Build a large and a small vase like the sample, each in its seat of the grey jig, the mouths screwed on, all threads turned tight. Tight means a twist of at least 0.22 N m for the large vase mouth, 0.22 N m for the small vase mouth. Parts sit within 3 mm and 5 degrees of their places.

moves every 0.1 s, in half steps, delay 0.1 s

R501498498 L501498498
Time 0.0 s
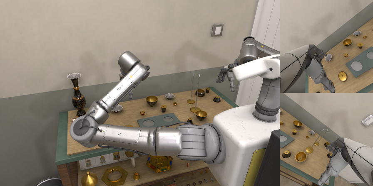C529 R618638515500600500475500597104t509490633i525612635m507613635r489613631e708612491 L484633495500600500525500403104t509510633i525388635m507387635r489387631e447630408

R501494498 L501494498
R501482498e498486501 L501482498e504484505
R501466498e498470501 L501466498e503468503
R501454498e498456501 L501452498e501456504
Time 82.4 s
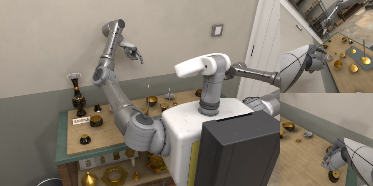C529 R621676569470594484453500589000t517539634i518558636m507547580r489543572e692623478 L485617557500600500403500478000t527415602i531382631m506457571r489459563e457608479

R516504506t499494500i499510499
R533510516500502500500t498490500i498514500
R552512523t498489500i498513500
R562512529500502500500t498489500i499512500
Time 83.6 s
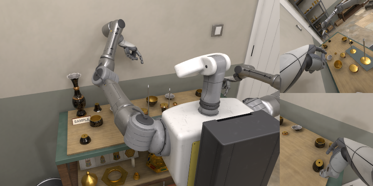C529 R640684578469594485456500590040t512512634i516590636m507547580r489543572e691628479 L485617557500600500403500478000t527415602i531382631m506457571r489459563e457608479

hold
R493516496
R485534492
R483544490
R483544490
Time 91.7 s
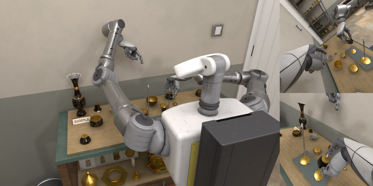C529 R541657521473594480441500581027t514520634i517578635m507548568r489547560e657631509 L484617557500600500403500478000t527415602i531382631m506457571r489459563e457608479

R501604496t500518497
R499602496t500518497
R499592498t500518496
R499574498t500518496
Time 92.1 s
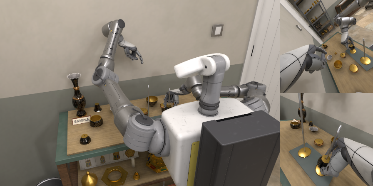C529 R541680520473594480441500581027t514520634i517578635m507548568r489547560e658648506 L484617557500600500403500478000t527415602i531382631m506457571r489459563e457608479

R499550498t500518496
R501532496t500513498i501487498
R499514496t500505499i500496499
R499504498t500499500i500501500
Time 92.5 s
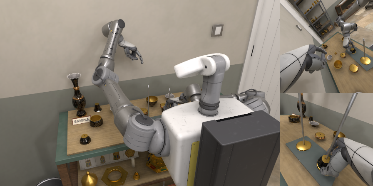C529 R541693520473594480441500581027t514520634i516579635m507548568r489547560e659657502 L484617557500600500403500478000t527415602i531382631m506457571r489459563e457608479

hold
Rt500499500
R499498498t500499500i500501500
Rt499497500i500503500
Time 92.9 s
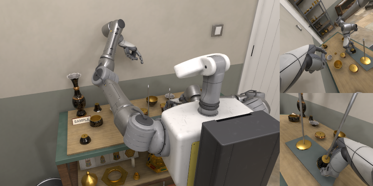C529 R541693520472594480441500581030t513518634i516580635m507548568r489547560e659657502 L484617557500600500403500478000t527415602i531382631m506457571r489459563e457608479

Rt499494500i500508500m500499504r500499503
Rt499493500i500509500m500499507r500499506
Rt499496500m500498508r500499506
Rm500500507r500499506
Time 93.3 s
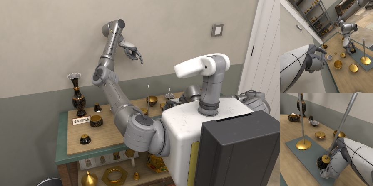C529 R541693520472594480441500581040t512512634i516589635m507547573r489546565e659658502 L484617557500600500403500478000t527415602i531382631m506457571r489459563e457608479

Rm500500505r500498505
Lt498507508i498501501m500500499
Rm500500502r500499502 Lt494527524i493502502m500499502r500500501
Lt486567534i491505503m501498506r500499504
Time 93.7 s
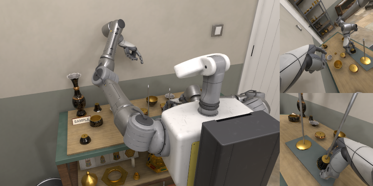C529 R541693520472594480441500581041t512511634i516590635m507547579r489544571e659658502 L484617557500600500403500478000t526418606i530382631m506457570r489459563e457608479

Lt485579524i491505503r500498507
Lt490558509i492504502m501497507r500498507
Lt494536497m500498505
Lt498518496
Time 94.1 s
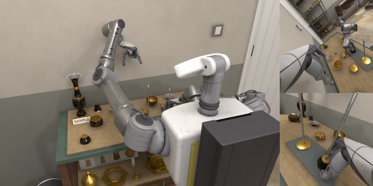C529 R541693520472594480441500581041t512511634i516590635m507547580r489543571e659657502 L484617557500600500403500478060t511496636i518387634m507454578r489457571e457608479

Li499500500
R502494499 L498500494t500501499i499502500
R507476502e506476507 L487508483499494498500t501495501i500505501e472514489
R512456507e511458509 L474520468497486497500t502491501i500509501e440530471
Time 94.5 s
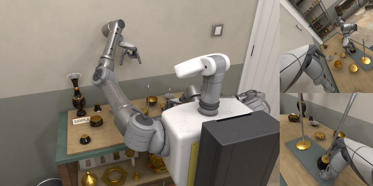C529 R542691521472594480441500581041t512511634i516590635m507547580r489543571e659655502 L484618556500600500403500476069t509507633i516391635m507453580r489457571e454609478

R515434510 L460534451496478495500t502490500i500510500e419554456
R523420514500502500500 L448544440495472491500t502490500i500510500e410568446
R535414523499506502500 L442550433493470489500t500496500i500505500m500500499r500500499
R550418530497508505500 L442550431493468489500t501480500i501521500m500500497r500499497
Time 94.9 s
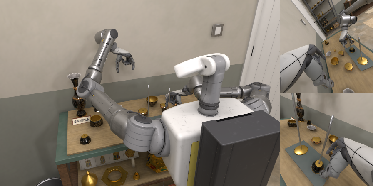C529 R546678524472594480442500582041t512511634i516590635m507547580r489543571e663646504 L475625547504600498408503460052t511496634i516403635m507453580r489457571e440619469

R569432533495510505500 L442550431493468491500t501498500i500502500m500500501r501500500
R584444535496510507500 L440550432493468491500t500487499i500512499m500500499r500500499
R596452532498510507500 L439550430493468489500t499508499i499490499m500500502r500500502
R600456524497512505500 L439550430493468489500t499506500r500500501
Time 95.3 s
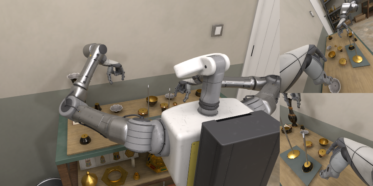C529 R561664531465592480448499586041t512511634i516590635m507547580r489543571e676632496 L462637532511599496421506439036t513485634i517414635m507453579r489456570e422632451

R598456517495514505500 L437548430493468491500i500491500m500500501e457548410
R599454512496516507500 L435546431493468491500
R598450508496518507500 L436546433493468491500
R593446507495520505500 L437544430492468492500
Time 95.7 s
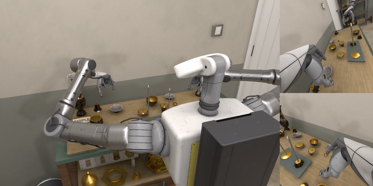C529 R583654535458589482458499591041t512511634i516590635m507547580r489543571e691617479 L449647518519598495439508421049t511493634i516405635m507453580r489456571e411642430

R582448504497518505500 L437544428492468492500
R568452504497516505500 L435544431493468491500
R551462503497512503500 L435544431493470491500
R534472503498506501500 L435544431493470491500
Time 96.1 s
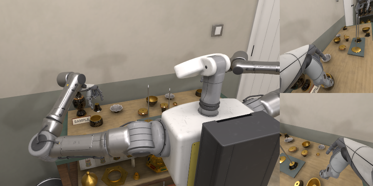C529 R600643537452587486471500596041t512511634i516590635m507547580r489543571e698597459 L433658501527596497463507407049t511493634i516405635m507453580r489457571e405647400

R519484503 L438546432493468491500
R508494500500502500500 L440546432493468491500e506510407
R501500498 L440548432492468494500e511516412
L444552432492470494500e514516422
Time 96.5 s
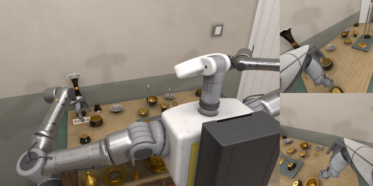C529 R602641537452587487473500596041t512511634i516590635m507547580r489543571e698595457 L422667488534594500484505401049t511493634i516405635m507453580r489457571e405648383

L454558440494472493500e518522429
L468560453494474493500e519524441
L488554470495480495500
L505544486495486497500
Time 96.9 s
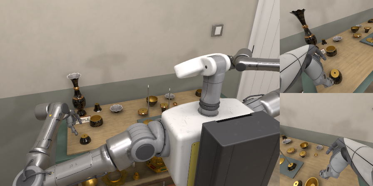C529 R602641537452587487473500596041t512511634i516590635m507547580r489543571e698595457 L413679477538592503505501400049t511493634i516405635m507453580r489457571e409653367

L509526495498492499500
L504508499
hold
hold
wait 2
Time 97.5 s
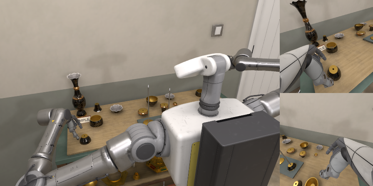C529 R602641537452587487473500596041t512511634i516590635m507547580r489543571e698596457 L414684476539592504510500401049t511493634i516405635m507453580r489457571e410655364

L502498499
R504500499 L502498501
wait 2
R501498498
hold
L506508498
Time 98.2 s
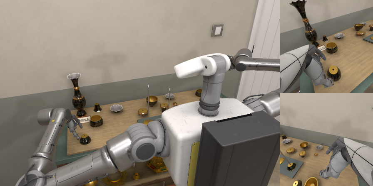C529 R602641537452587487473500596041t512511634i516590635m507547580r489543571e698595457 L414684476539592504510500401049t511493634i516405635m507453580r489457571e410655364

R501498498 L512526499
L518540499
L521544500
L519540501
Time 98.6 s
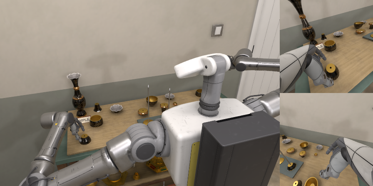C529 R602641537452587487473500596041t512511634i516590635m507547580r489543571e698595457 L417691477539592504510500401049t511493634i516405635m507453580r489457571e411658364

L515530500
L508518500t500498500i500504500
L504506499t501497500i500505500
Li500505500
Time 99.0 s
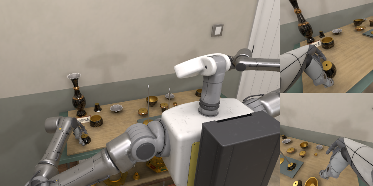C529 R602641537452587487473500596041t512511634i516590635m507547580r489543571e698595457 L419697477539592504510500401047t511493634i516407635m507453580r489457571e413662363

L501500498t501497500i500505500
Lt501497500i500505500
Li500505500
Lt501498500i500505500
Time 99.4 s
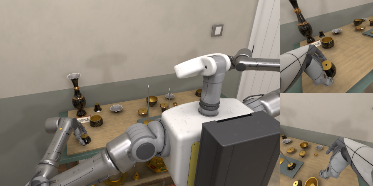C529 R602641537452587487473500596041t512511634i516590635m507547580r489543571e698595457 L419697477539592504510500401040t512489634i517413635m507453580r489457571e413662363

Lt501498500i500505500
Li500499500
Lt500502500i500498500
Lt500495500i500508499m500500499r500500499
Lt500486499i501516498m500500496r500500497
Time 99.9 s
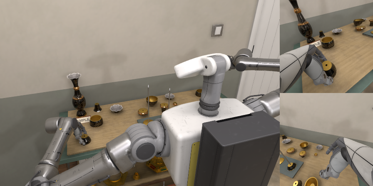C529 R602641537452587487473500596041t512511634i516590635m507547580r489543571e698595457 L419697477539592504510500401038t512488634i516415635m507453580r489457571e413662363

Lt501480497i502521496
L501488498t501481497m500500497r500500497
L501470498t501479497i502520496m500500497r500500497
L507448502t501479497m500500497r500500497
